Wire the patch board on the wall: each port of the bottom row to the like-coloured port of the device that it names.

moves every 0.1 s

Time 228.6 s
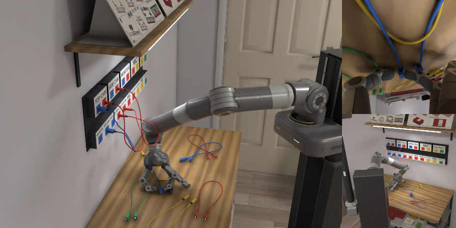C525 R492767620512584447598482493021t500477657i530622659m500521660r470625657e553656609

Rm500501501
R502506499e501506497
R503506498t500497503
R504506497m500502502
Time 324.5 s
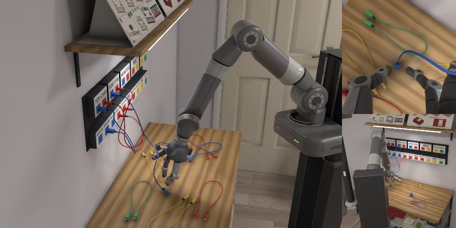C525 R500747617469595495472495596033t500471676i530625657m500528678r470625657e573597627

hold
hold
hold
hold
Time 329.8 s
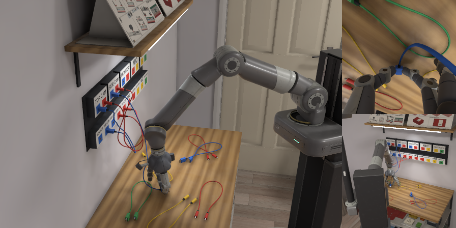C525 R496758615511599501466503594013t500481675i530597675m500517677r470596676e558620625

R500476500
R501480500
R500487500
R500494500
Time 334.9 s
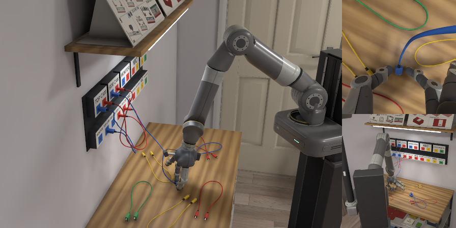C525 R512761629481598496482500598032t500471676i530625657m500527678r470625657e567603635

R494501500500497486500e492511505
R495501499500497487500e492512506
R495500500500498489500e492512504
R497500499500498493500e494509502
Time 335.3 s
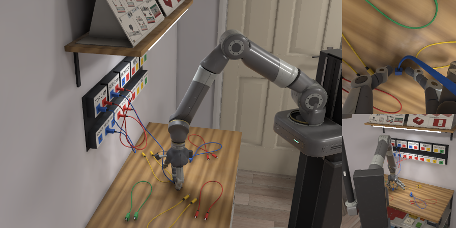C525 R510761629499600496478504598032t500471676i530625657m500527678r470625657e564608637

R498500499500499496500
R500501500
hold
hold
hold
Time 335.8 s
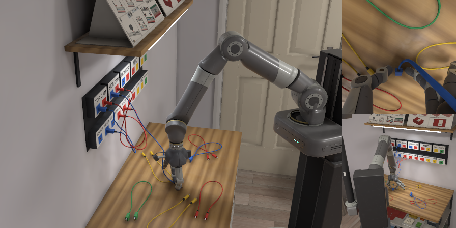C525 R510762628501600496478504597032t500471676i530625657m500527678r470625657e563610637

Rt500505500m500496501
hold
Rt500505500m500496500
Rt500505500m500494500
Rt500505500m500494500
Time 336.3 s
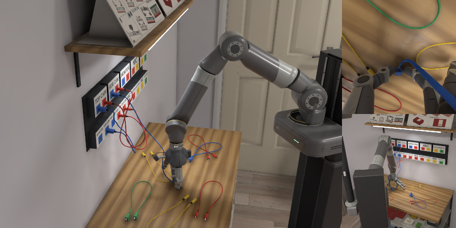C525 R510762628501600496478504597022t500476676i530625657m500522678r470625657e563610637

Rt500505500
Rt500505500m500494500
Rt500509497i500499501m500485494r500498502
Rt500520490i500495504m500467483r500493506
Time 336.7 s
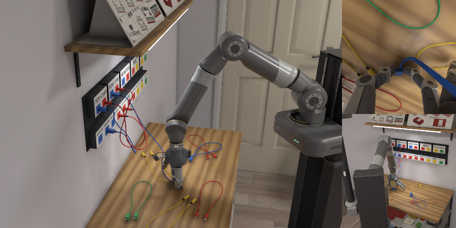C525 R510762628501600496478504597016t500480676i530625657m500519679r470624657e563610637

Rt500531483i500492507m500453470
Ri500492507r500492506
Rt500531484i500492506m500453471r500492506
Ri500492506r500492506
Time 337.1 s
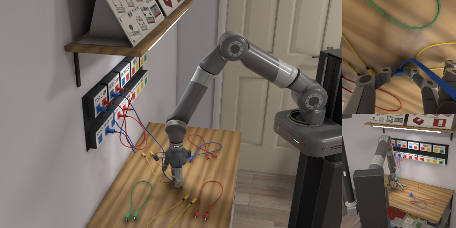C525 R510762628501600496478504597012t500482675i530616664m500517678r470616664e563610637

Ri500492505r500492505
Ri500492505r500492505
R500499500i500493504r500492505
R500497500i500492504r500492505
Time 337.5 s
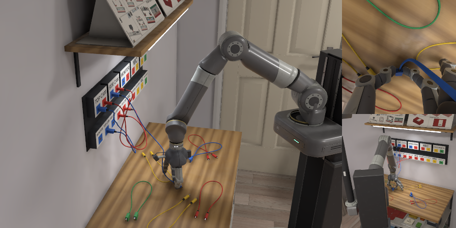C525 R510762628501600496478504597012t500482675i530606671m500517678r470606670e563609637

R500494500i500493504r500492505
R500490500i500493504r500494503
R500483500i500494503
R500477500
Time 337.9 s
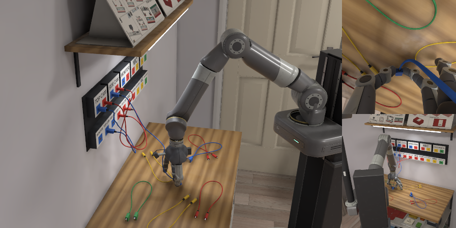C525 R510757628501600496478504597012t500482675i530598675m500517678r470598675e565606637

R500475500r500497501
R500480500i500498501
R500488500
R500494500
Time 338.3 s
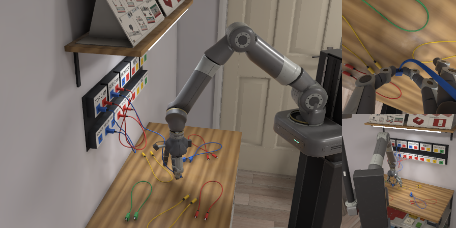C525 R510748628501600496478504597012t500482675i530595676m500517678r470595676e569601637

hold
hold
hold
R501496499500497500500
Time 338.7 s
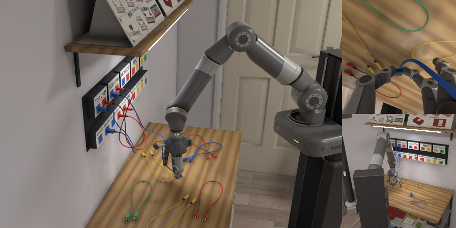C525 R510748628501600496477504597012t500482675i530595677m500517678r470595676e569600637

R504490499501494501500
R508478499501488504500
R512466498501480506500
R514457497502475507500
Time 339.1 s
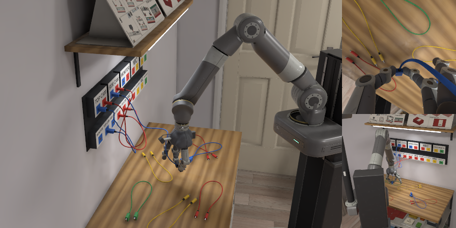C525 R514736628495600497455500589012t500482675i530595677m500517678r470595676e577592638

R515455497503473507500
R513455496504471507500
R510457496505469507500e540473508
R506459496506467507500
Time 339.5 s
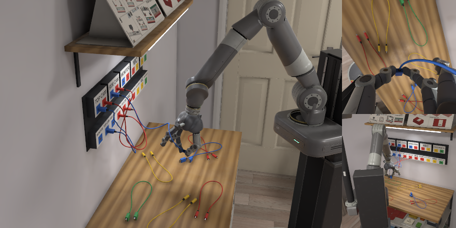C525 R519717626484599499421487560012t500482675i530595677m500517678r470595676e595578640

R503462496507466508500
R500464495509465508500
R498464495511464508500
R497464496512464509500
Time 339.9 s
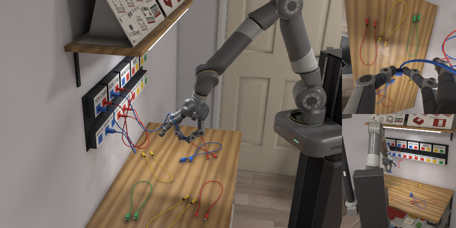C525 R518700624470596501405470507012t500482675i530595677m500517678r470595676e610571641

R497466496513464509500
R495470496515465508500
R490474496517465508500
R484482498518465508500
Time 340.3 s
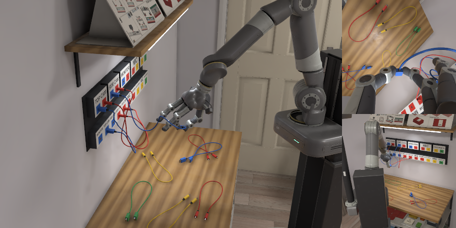C525 R515688622457590504421464450012t500482675i530595677m500517678r470595676e622567640

R478489500518466508500
R472498502519467507500
R467503503521468507500
R467506502520471508500
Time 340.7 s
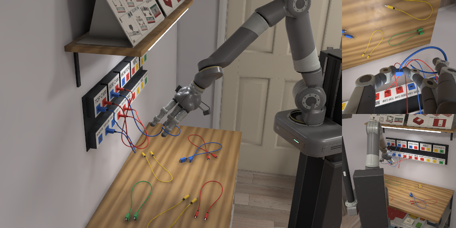C525 R502687623445584505461480410012t500482675i530595677m500517678r470595676e617568640

R471506502518475507500
R480504501513483505500
R489502501507491503500
R496500501503497502500
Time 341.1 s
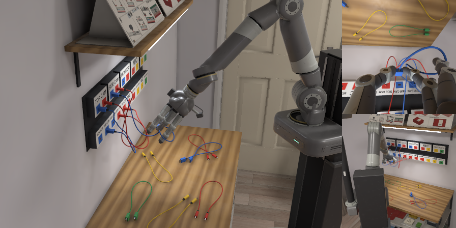C525 R494689624439579505483494402012t500482675i530595677m500517678r470595676e610571639

hold
hold
hold
R498500501
R494500501
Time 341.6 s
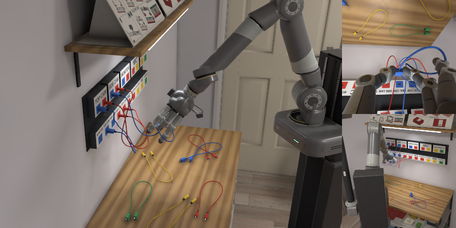C525 R494688624439579506483494402012t500482675i530595677m500517678r470595676e610571639

R486502502
R477503504e481508508
R471503505
R469503506
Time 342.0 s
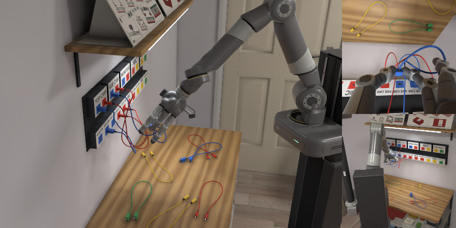C525 R485690625439579506483494402012t500482675i530595677m500517678r470595676e602574641

R470503504
R471503502
R474503500
R479503499
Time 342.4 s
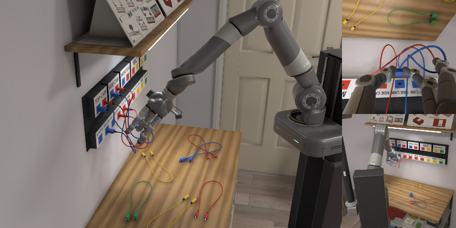C525 R472691626439579506482494402012t500482675i530595677m500517678r470595676e592580644

R484502498
R489502497
R493501498
hold
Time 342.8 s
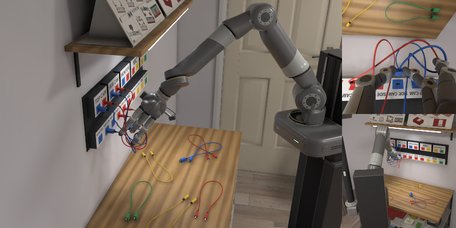C525 R467692626439579506483494402012t500482675i530595677m500517678r470595676e588583644

R499499500
hold
hold
hold
Rr500515492
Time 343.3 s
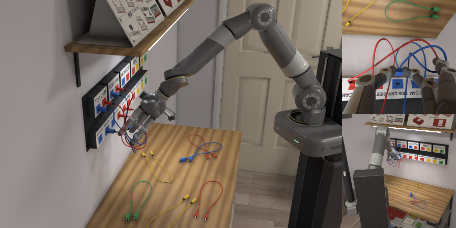C525 R466692626439579506483494402012t500482675i530595677m500517678r470595676e588583644

Rr500519489
Rr500518489
Rr500517487
Rr500514489
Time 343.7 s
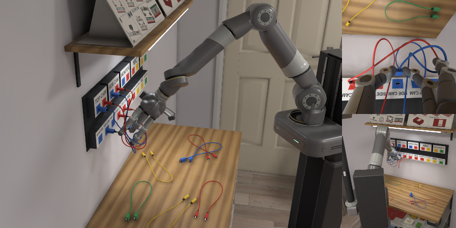C525 R466692626439579506483494402012t500482675i530595677m500517678r470615664e588583644

hold
Rr500506495
hold
hold
R498499500
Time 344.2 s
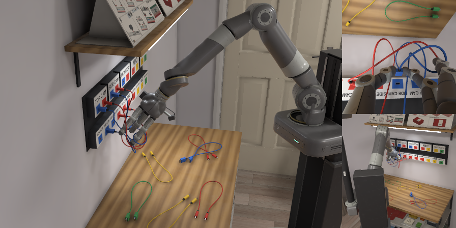C525 R466692626439579506483494402012t500482675i530595677m500517678r470626656e588583644

R495497501
R490495503499499499500
R486493504
R484492505498500499500
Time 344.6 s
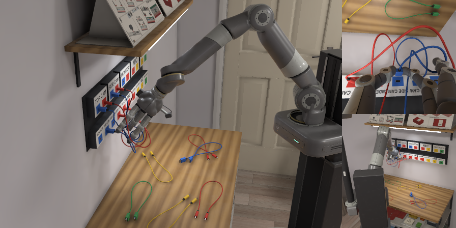C525 R463691626439579505483494402012t500482675i530595677m500517678r470626656e586585647

R484491503
R486494503499499500500
R489498502
R491500501
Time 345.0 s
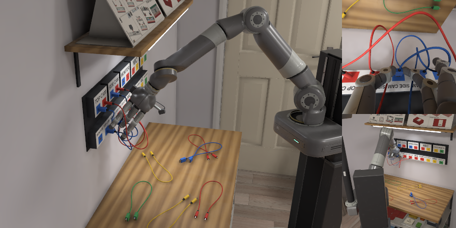C525 R456688628440580503484492402012t500482675i530595677m500517678r470626656e582588650

R493501501
R495501501
R497500501
hold
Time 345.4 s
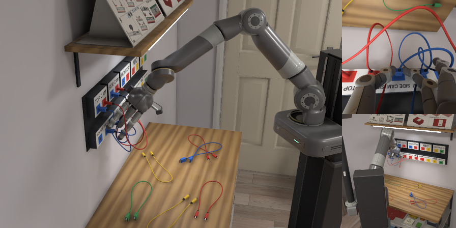C525 R454688628440580503484492402012t500482675i530595677m500517678r470626655e581589651

hold
hold
R498500500
hold
R497501501
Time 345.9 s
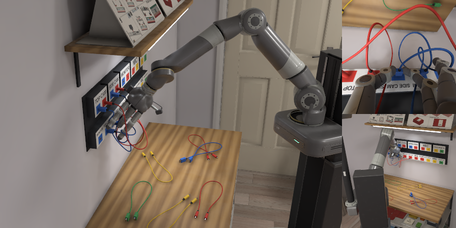C525 R454688628440580503484492402012t500482675i530595677m500517678r470626655e580589651

hold
hold
hold
R496500501
R495500501
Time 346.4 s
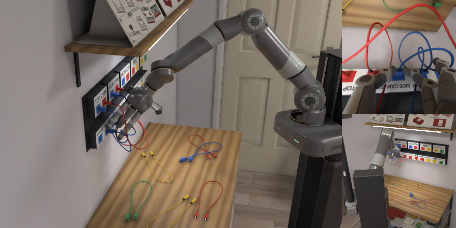C525 R453688628440580503484492402012t500482675i530595677m500517678r470626655e580590651

R494500502
R492500502
R491499502
R491499502
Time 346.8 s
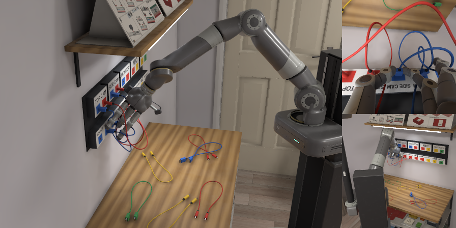C525 R453688628440580503484492402012t500482675i530595677m500518678r470626655e579591651

hold
hold
R491500502
hold
R490499502
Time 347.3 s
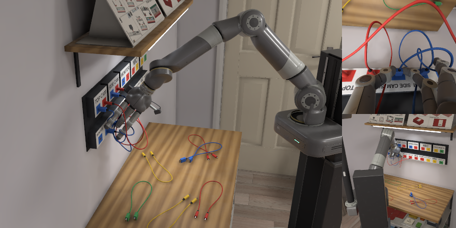C525 R452688628440580503484492402012t500482675i530595677m500518678r470626655e579591651

hold
hold
R498500501
R502500500
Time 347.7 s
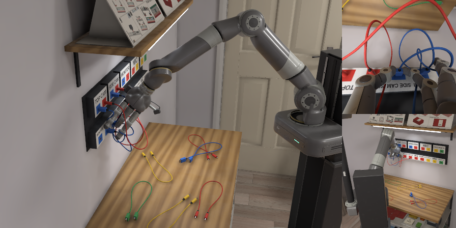C525 R452688629440580503484492402012t500482675i530595677m500518678r470626655e579591651

R502500500
hold
hold
Rt500490501i500527483m500504499r500499502
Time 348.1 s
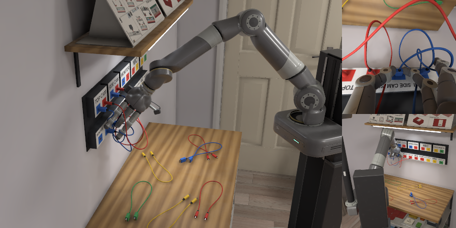C525 R452688629440580503484492402013t500482675i530595676m500518678r470626655e579590651

Rt500488501m500509500
Rt500487501m500511500
R501500500t500491501i500511491m500510500
Rt500499500m500502500
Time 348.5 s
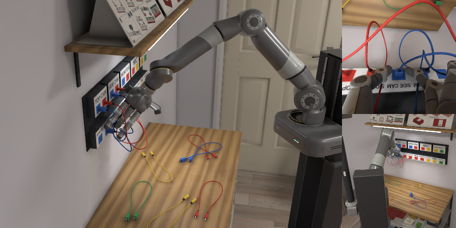C525 R452688628440580503484492402035t500470676i530622659m500528678r470624658e580590651

Rt500502500m500498500
Rt500503500i500502498
hold
hold
Rt500501500
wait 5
R501499500
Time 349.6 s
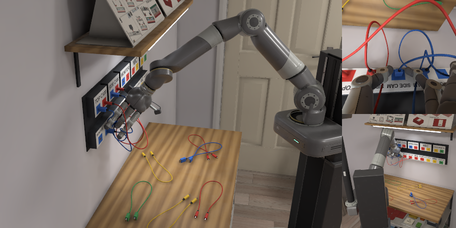C525 R452688628440580503484492402029t500473676i530625657m500525678r470624658e580590651

R503496500
R505493500
R507490499
R508489499
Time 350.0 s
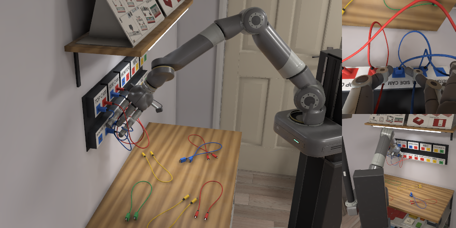C525 R454685628440580503484492402029t500473676i530625657m500525678r470624658e582588651

R509488500
R511488502
R513488506
R515489511
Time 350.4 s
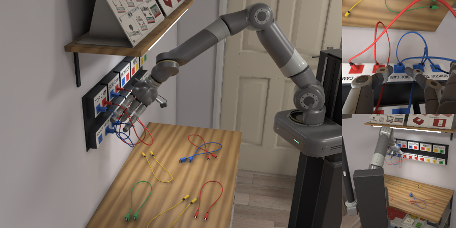C525 R459680629440580503484492402029t500473676i530624657m500525678r470624658e587584651

R517489514
R518489515
R519491515
R522493515
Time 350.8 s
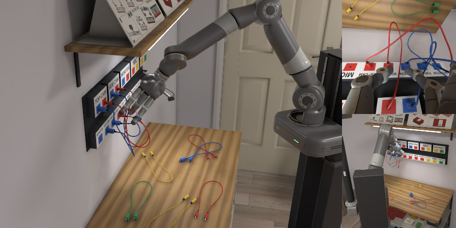C525 R467676636440580503484492402029t500473676i530624657m500525678r470624658e596579654

R527496514
R532499513
R535500512
R536501513i500502499
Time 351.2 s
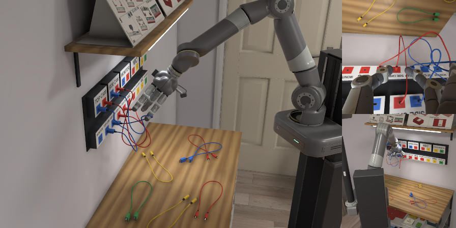C525 R480675642439579503484492402029t500473676i530624658m500525678r470624658e608573654

R534502513
R530502511i500502498
R523501508i500502498
R514501505
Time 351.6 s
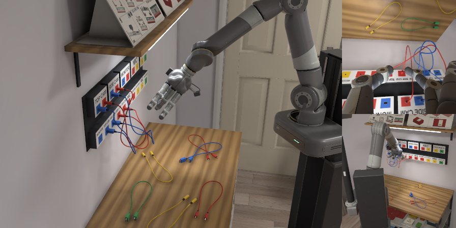C525 R493675647439579503484492402029t500473676i530623659m500525678r470624658e619569652

R506501502
hold
Ri500502498
hold
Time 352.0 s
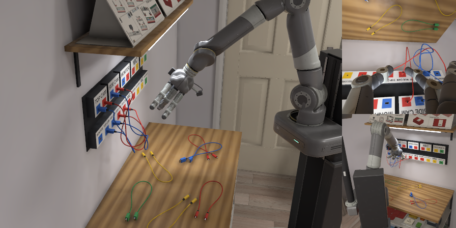C525 R495675647440580503484492402029t500473676i530624658m500525678r470624658e620568652

hold
hold
hold
hold
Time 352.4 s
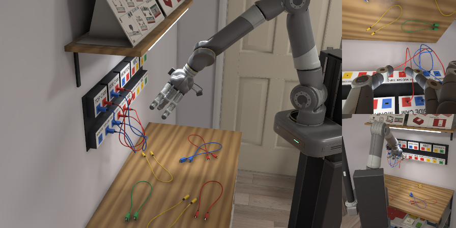C525 R495676647440580503484492402029t500473676i530623658m500525678r470624658e620568652

hold
hold
hold
hold
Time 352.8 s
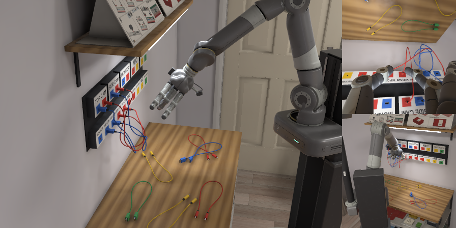C525 R495676647440580503484492402029t500473676i530623658m500525678r470624658e620568652

hold
R502500500t500501500i500502498
R505500499t500506499i500500499m500492498r500499500
R511500498t500502500i500502498m500497500r500501499
R517499497t500506498i500501499m500491497r500500499
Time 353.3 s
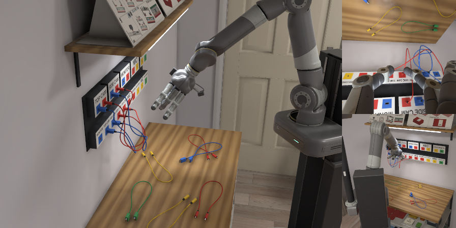C525 R497676647440580503484492402022t500476675i530620661m500521677r470621660e622568651

R519499496t500499500i500504496m500502501r500504496
R518500496i500505496m500502501r500505496
R511501497t500498501r500505496
R505500499r500505496
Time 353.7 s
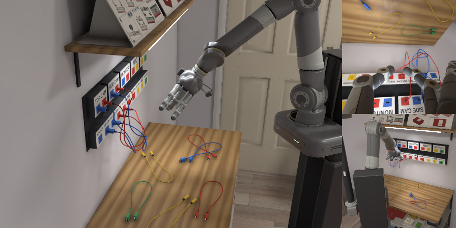C525 R504676645440580503484492402022t500476675i530623658m500522678r470623658e628566647

Ri500501499
R501500500
hold
hold
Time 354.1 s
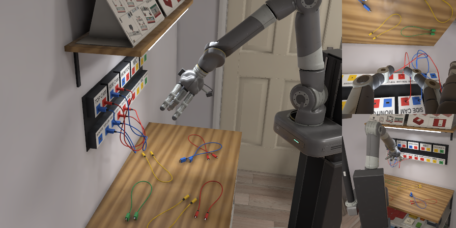C525 R505676645440580503484492402023t500475676i530625657m500522678r470625657e629566646

hold
Rt500490504m500510504
Rt500468507m500532506
Rt500446504m500554503
Rt500441497m500555497
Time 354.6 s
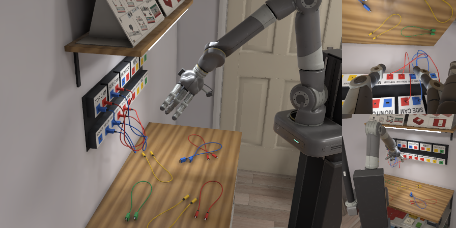C525 R505676645440580503484492402075t500451682i530625657m500549684r470625657e629566646

Rt500457494m500541494
hold
Rt500488496
hold
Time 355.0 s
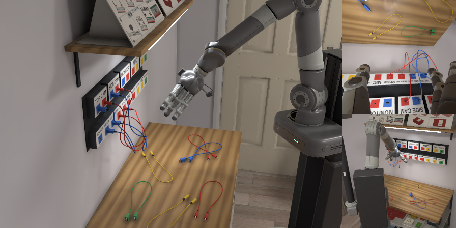C525 R505676645440580503484492402152t500410677i530625657m500590678r470625657e629566646

Rt500502499m500497500
R499503504501500501500t500512500m500489500
R499507507502499501500m500489500
R500510509502498501500t500510499m500490499
